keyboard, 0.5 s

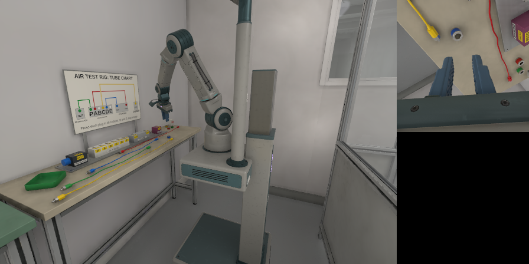R -225 219 1202, -3 91 41, -71 -31 63, 23. Base. Camera 376, 0 25 97, 100 1 0

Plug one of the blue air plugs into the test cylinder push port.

> a56 f39 s8 k2 q13 l15
